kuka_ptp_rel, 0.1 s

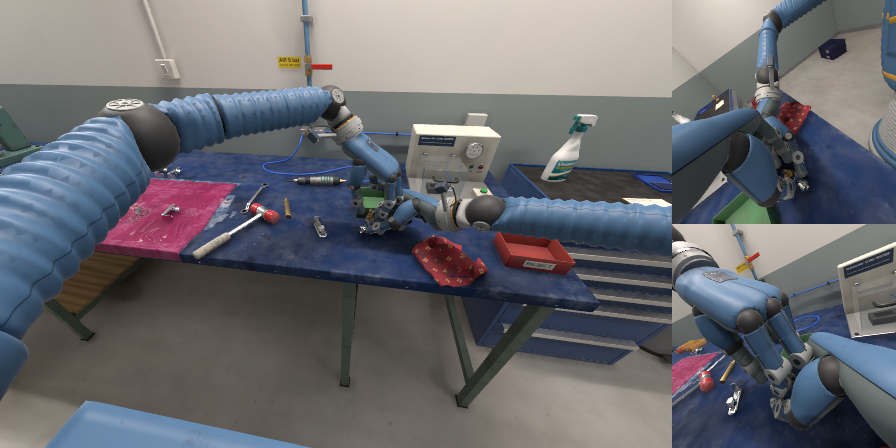R joints 92 43 73 102 61 15 -85, 732 -5 36, -7 79 -61, 100 9 0, 8, tips 27 51 198, 30 97 200, 11 72 101, -18 68 90. L joints 100 18 82 63 -49 -71 -61, 731 5 92, -1 3 -100, 16 99 3, 33, tips 26 -46 198, 42 -103 199, 11 -108 201, -18 -65 106. Torso joints 192. Camera 109 12 491, 79 13 -59, 16 -99 0

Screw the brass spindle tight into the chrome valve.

R: PTP_REL {A1 0.02, A2 0.01, A3 -0.05, A4 -0.01, A5 0.04, A6 -0.05, A7 -0.02}
R: GRIP(0.0)
L: PTP_REL {A1 3.38, A2 0.92, A3 -4.77, A4 4.24, A5 -1.18, A6 6.24, A7 8.86}
L: GRIP(31.9)
